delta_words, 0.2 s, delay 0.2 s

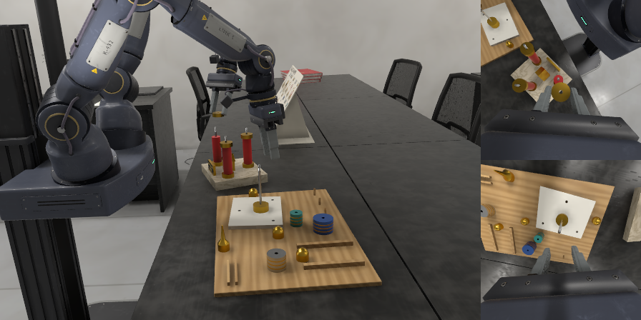R 58 315 1017, 12 99 -4, -27 7 96, 42. L -87 281 1394, -24 90 -37, -84 0 54, 37. Base. Camera 483, -2 31 95, 100 6 0

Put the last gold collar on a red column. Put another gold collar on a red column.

R right 14 down 2 near 82 ccw 18 tipleft 3 L right 0 close 7 B500500500
